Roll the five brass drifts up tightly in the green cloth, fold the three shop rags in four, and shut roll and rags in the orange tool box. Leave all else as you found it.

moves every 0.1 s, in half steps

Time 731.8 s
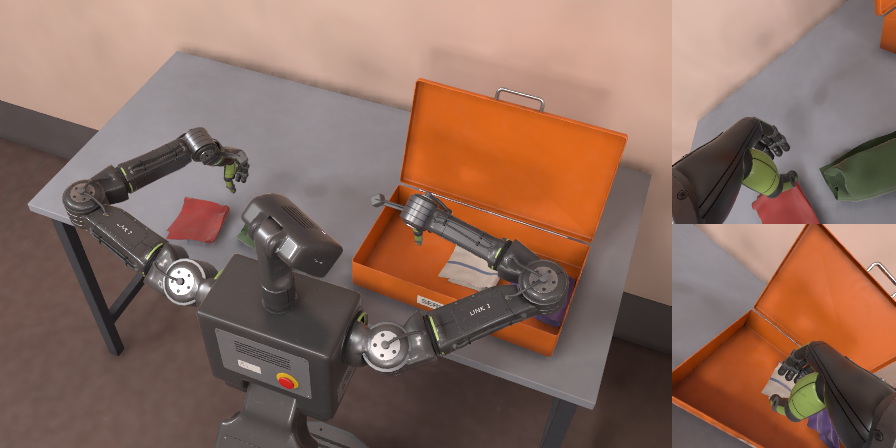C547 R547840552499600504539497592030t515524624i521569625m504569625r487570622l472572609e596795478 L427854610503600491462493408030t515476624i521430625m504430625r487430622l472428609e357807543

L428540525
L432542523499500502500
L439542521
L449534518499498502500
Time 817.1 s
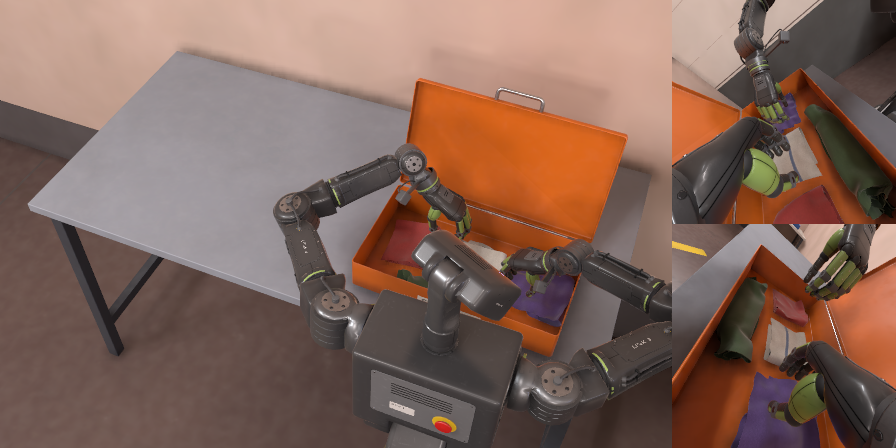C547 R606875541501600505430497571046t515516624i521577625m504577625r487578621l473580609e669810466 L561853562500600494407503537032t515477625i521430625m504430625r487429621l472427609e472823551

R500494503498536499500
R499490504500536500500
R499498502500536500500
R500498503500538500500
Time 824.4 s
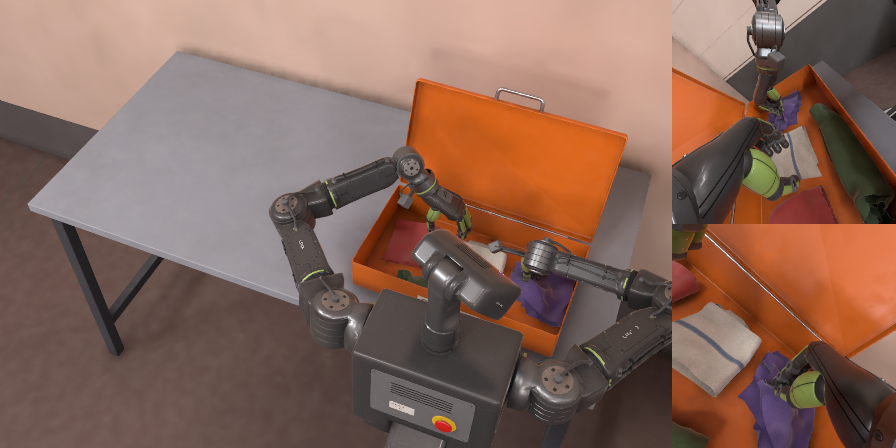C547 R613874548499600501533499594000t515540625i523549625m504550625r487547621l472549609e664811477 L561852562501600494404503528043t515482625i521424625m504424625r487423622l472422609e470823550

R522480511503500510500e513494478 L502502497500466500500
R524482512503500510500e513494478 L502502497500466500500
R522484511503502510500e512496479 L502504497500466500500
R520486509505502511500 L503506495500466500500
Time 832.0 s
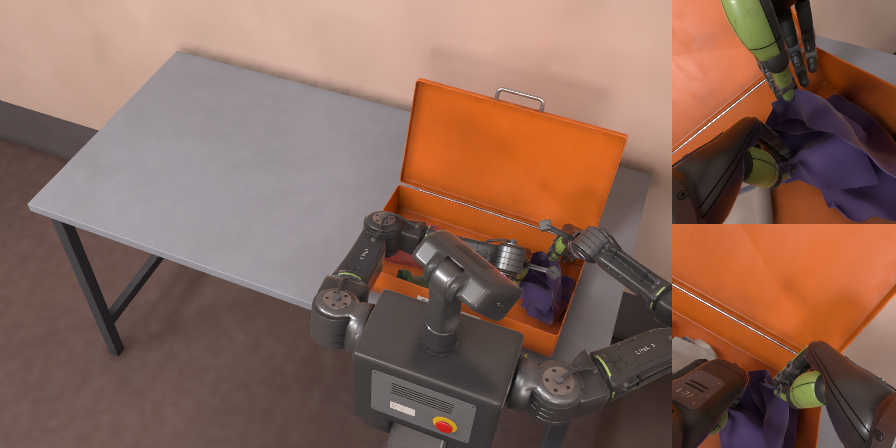C547 R629866557475596510536499593000t515540625i523549625m504550625r487547621l472549609e671812463 L608884554504600501462503407006t515465625i522446626m504441625r487448622l472448609e521835548

Lt500493499i499507498m500505500r500505500
Lm500501500
Lt501489496i499507497m500502499r500501500l500499500
Lt502479492i499513495m501505498l500499500
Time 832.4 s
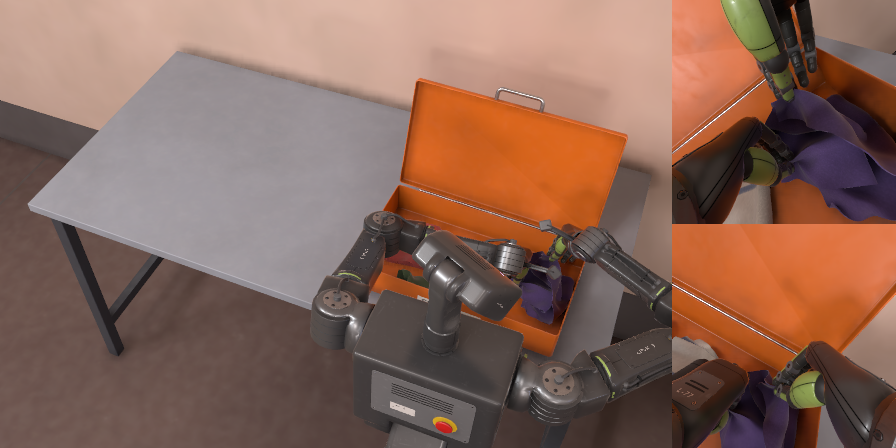C547 R629866557475596510536499593000t515540625i523549625m504550625r487547621l472549609e671812463 L608884554504600501462503407002t515463625i521448626m504444625r487453622l473451609e521835548

Lt503471487i498517493m501507497
Ll500501500
Lt503473488
hold
Li495515493
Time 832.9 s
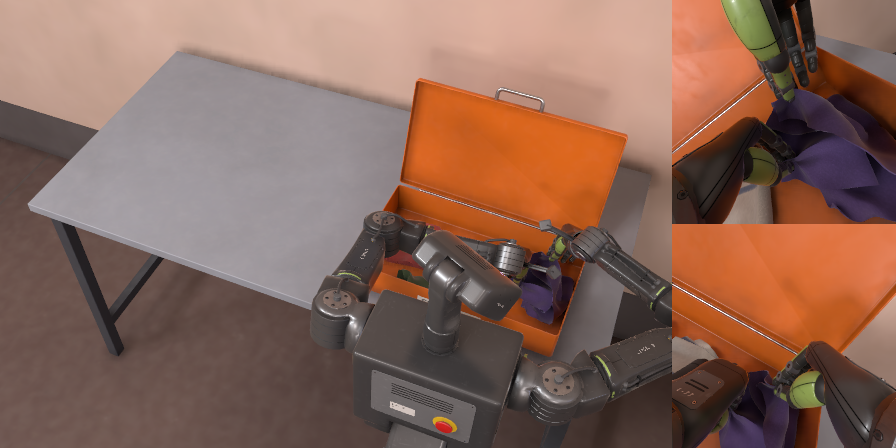C547 R629866557475596510536499593000t515540625i523549625m504550625r487547621l472549609e671812463 L608884554504600501463503407000t515461625i524449626m504445625r487453622l472451609e521835548

hold
R498496499 L495502497
R498492499 L492496497i499517493
R498488499 L490488498
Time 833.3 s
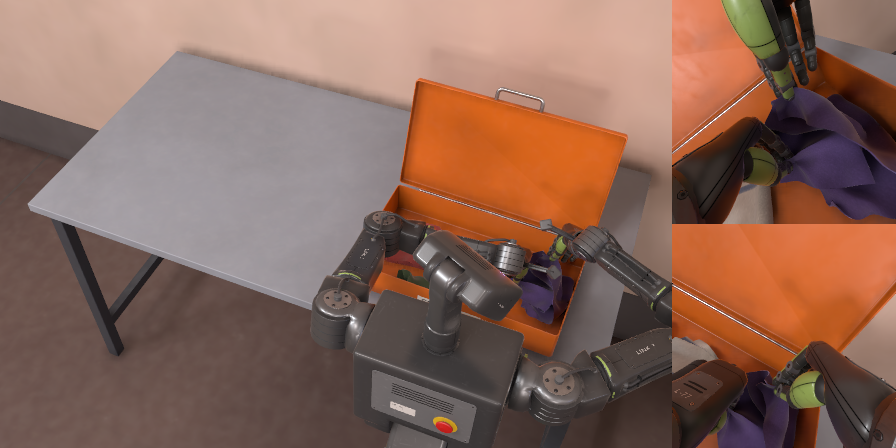C547 R629865557475596510536499593000t515540625i523549625m504550625r487547621l472549609e671812463 L608884554504600501462502407000t515460624i524449626m504445625r487453622l472451609e521835548

R498486499 L491482496
R498484499 L492478497i494514494e497484505
R500484497 L492476497m500507497
R500486497 L492478497
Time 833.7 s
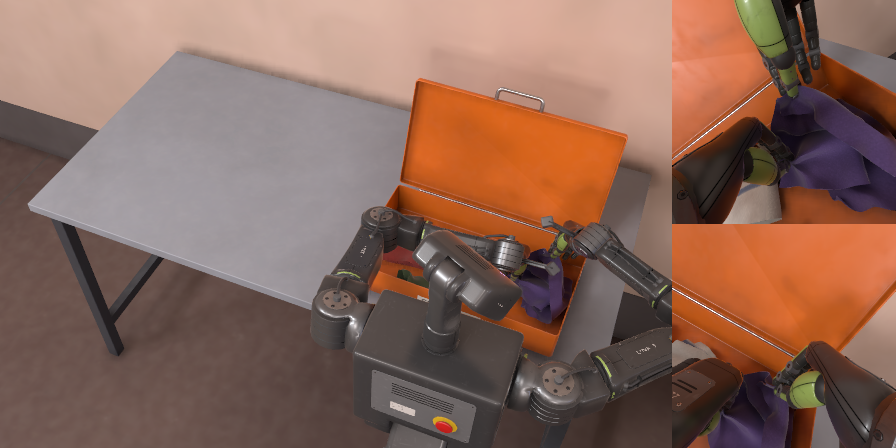C547 R629862557475596510536499593000t515540625i523549625m504550625r487547621l472549609e671811463 L606880553504600501462502407000t510456623i521449626m504444625r487453622l472451609e520833549

R498488499 L494482498i498516493
R497490500 L494486498t508478490
R498492499 L494488498
R498494499 L496492499
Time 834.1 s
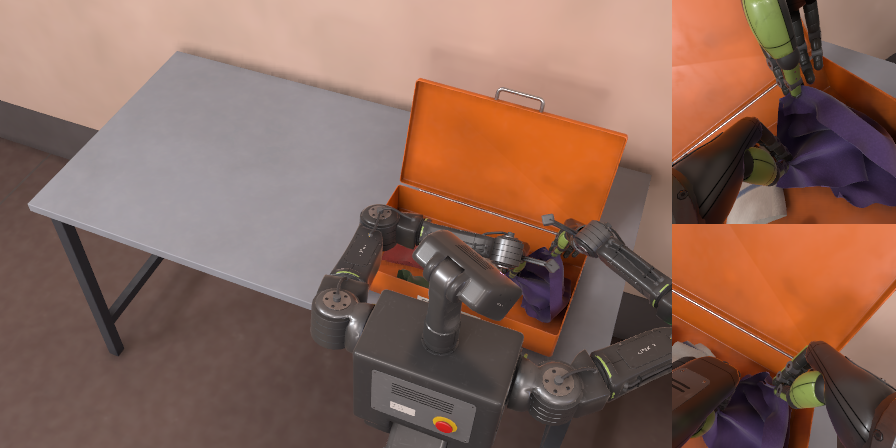C547 R629861557475596510536499593000t515540625i523549625m504550625r487547621l472549609e671810463 L605877553504600501462502407000t508456622i518449626m503443626r487453622l472451609e519832549

hold
hold
Lr500501500
hold
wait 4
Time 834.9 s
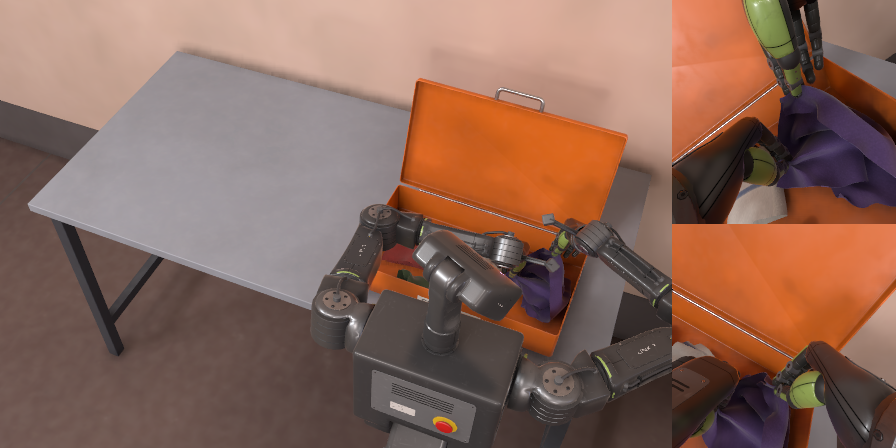C547 R629861557475596510536499593000t515540625i523549625m504550625r487547621l472549609e671810463 L605877553504600501462502407000t508456622i518449626m503443626r487453622l472451609e519831550

R497492498 L495488497
R498488496501498498500 L491478496500504500500
R499480494502494494500 L485468497501506498500
R501476491502492494500e501484491 L481462496501508498500
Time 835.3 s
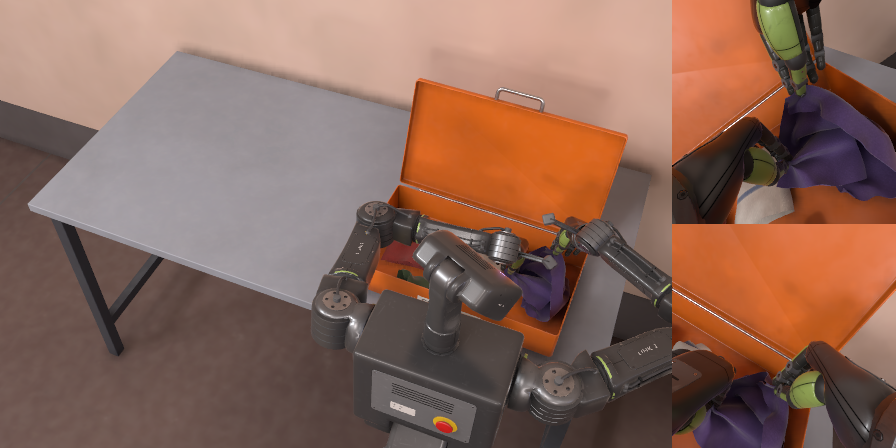C547 R630858556477597511533498594000t515540625i523549625m504550625r487547621l472549609e671809462 L604873553505600501459503409000t508456622i518449626m503443626r487453622l472451609e517830550

R501474491502492494500 L482458495500510497500
R501474488502494494500 L482458495500510497500
R502474487502494494500 L482458497500510500500
R503474485502492494500 L483456500500508500500e480470508
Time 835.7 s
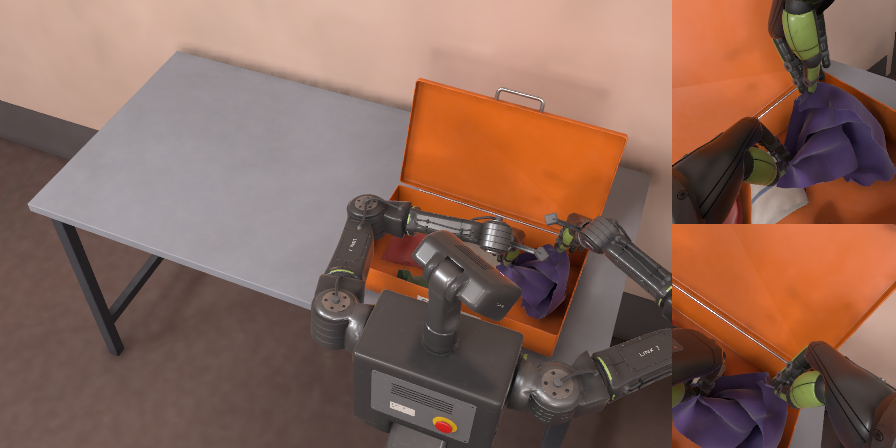C547 R631853554480597511528495596000t515540625i523549625m504550625r487547621l472549609e672807459 L600864552506600500453503412000t508456622i518449626m503443626r487453622l472451609e513826552

R503474485502490494500 L484456501501510498500e481474506
R503474485502490494500 L482458505502512497500e477480506
R502472484503488492500 L482458505502512497500
R501472481501486491500 L484458506502514497500
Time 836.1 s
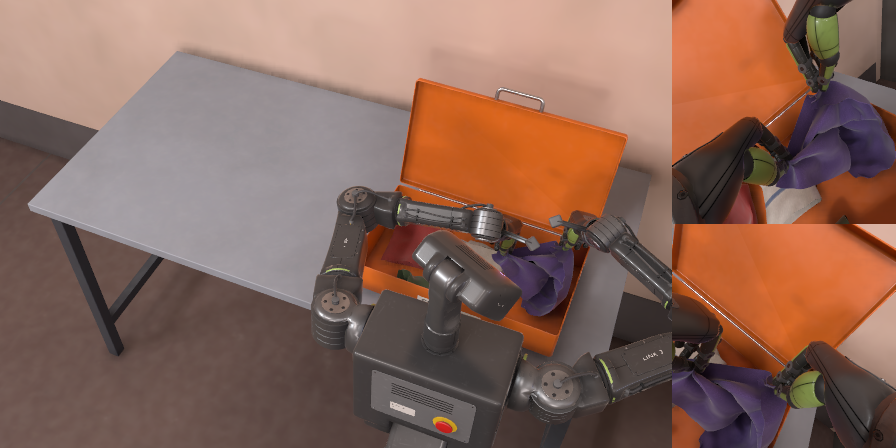C547 R632848551484598511519492598000t514540625i523549625m504550625r487547621l472549609e672805455 L597855553508600502446506416000t508456622i518449626m503443626r487453622l472451609e507821554

R502472477501486491500 L483458503502514497500
R504472476501486491500 L482458505504514498500
R504472473501486491500 L482456505504514498500
R504474471500486493500 L485458504502514497500
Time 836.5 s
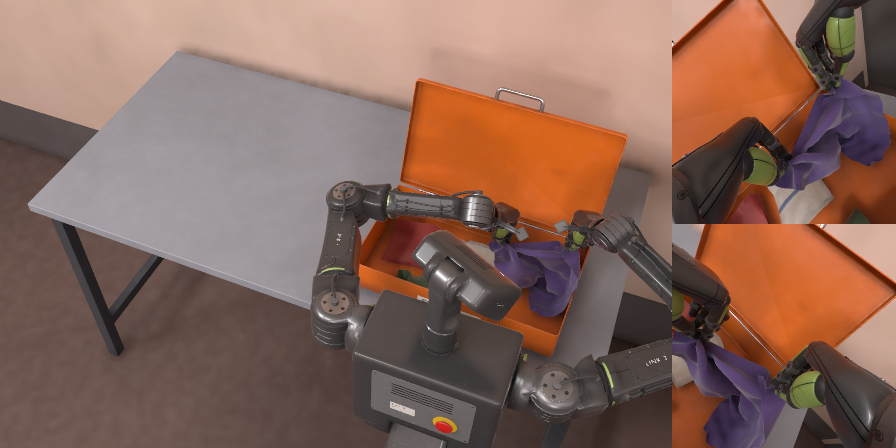C547 R633842545489599511508490599000t514540625i523549625m504550625r487547621l472549609e674804451 L594846554510599503437509423000t508456622i518448626m503443626r487453622l472451609e502817554

R502474472500488493500 L485462504501512498500
R503478478500490493500 L485468504501510498500
R503484482501492496500 L488474504503508500500
R502488487500494497500 L490484503503506500500
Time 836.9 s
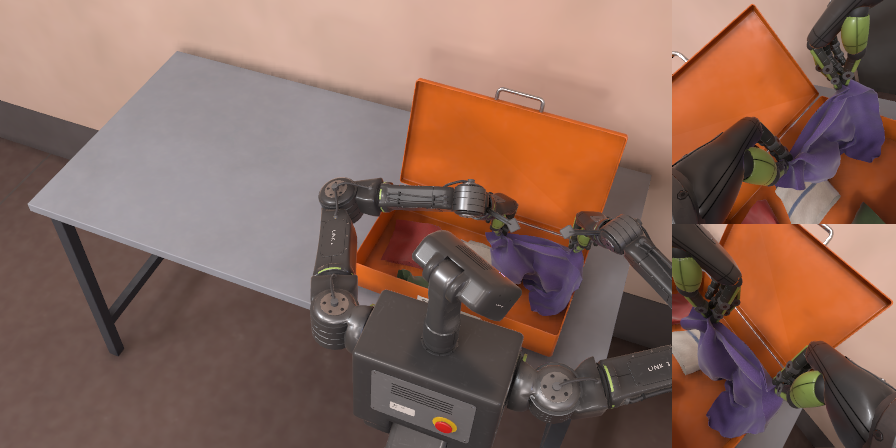C547 R634839541492599511501489599000t514541625i524549625m504550625r487547621l472549609e674803446 L592840555511599504431511428000t508456622i518448626m503443626r487453622l472451609e498815554

R503492492 L493492503
hold
hold
hold
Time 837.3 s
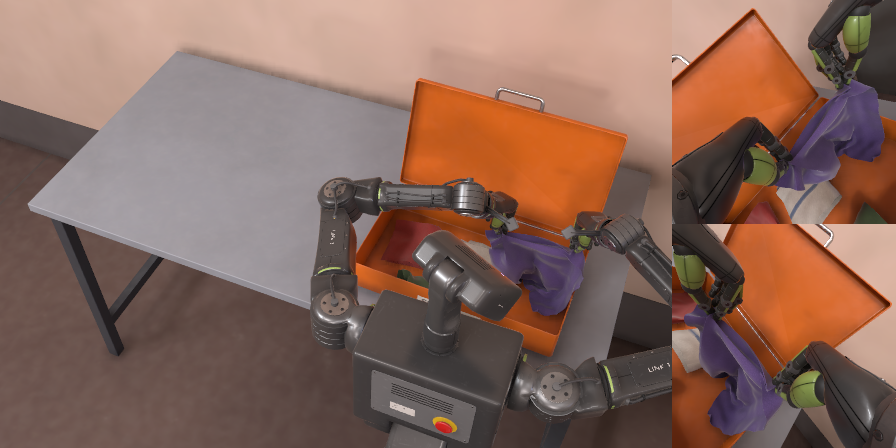C547 R634838541492599510500490599000t514541624i524549625m504550625r487547621l472549609e674803445 L592839555512599504431511429000t508456622i518448626m503442626r487453622l472451609e497815554

hold
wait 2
R501488498501500498500 L494488501500500500500
R502474497504500498500 L497474500501500498500
R504460498506500499500t504527488 L499460502504500498500
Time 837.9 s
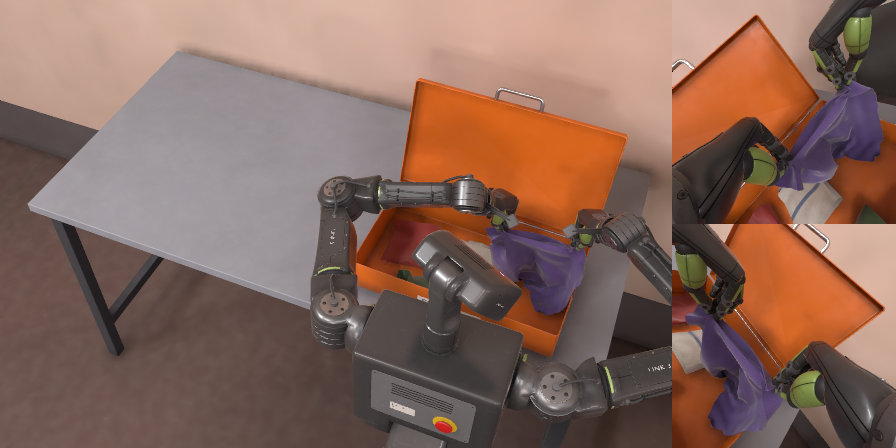C547 R634835540493599512499488599000t514541624i524549625m504550625r487547621l472549609e674803445 L593836555513599504431512429000t508456622i518448626m503443626r487453622l472451609e498814554

R505452496507500500500 L500450500505502496500e501472498
R505446496507498500500 L499444502506502495500e500468497
R502446497508498499500 L498442503506500495500
R500446497507498497500e496480495 L496444502505500496500
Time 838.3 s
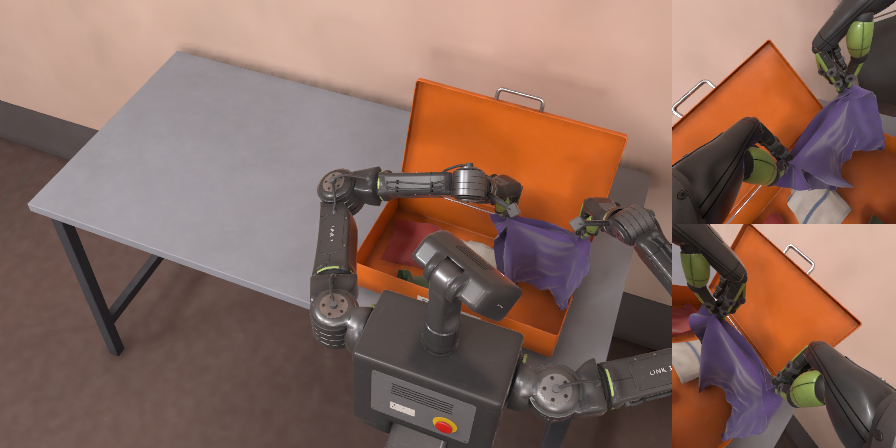C547 R635824540492598518497482598000t514542625i524549625m504550625r487547621l472549609e674801443 L593824555517598508430518431000t508456622i518448626m503443626r487453622l472451609e498808554

R501446498506500499500 L496446502505502496500
R501446498507500500500 L495444504506502495500
R498446499510500500500 L495446504506500495500
R498444499510500500500 L494444505507500493500
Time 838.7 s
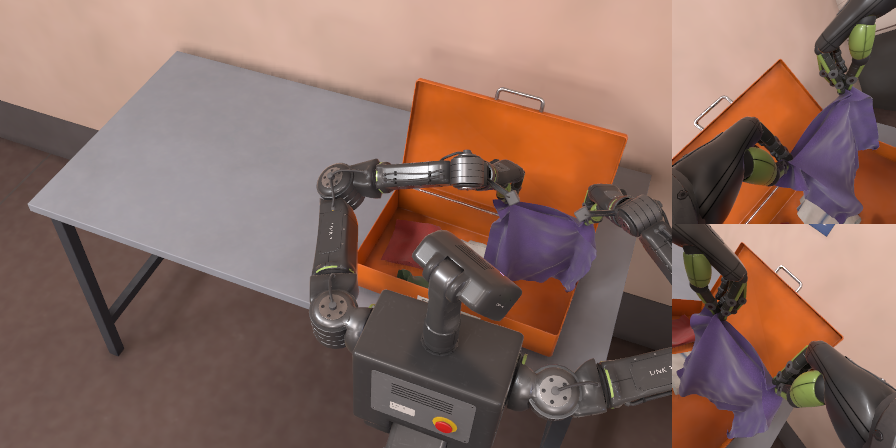C547 R635813540492597524496476597000t514542625i524549625m504550625r487547621l472549609e674797443 L593813556520597512430523433000t508456622i518448626m503443626r487453622l472451609e498803553

R497444500510500500500 L492444504506500492500
R493444503510500500500 L490444508506498492500
R490446503510500500500 L487444508507498493500
R489446505509502501500 L486446510507498493500
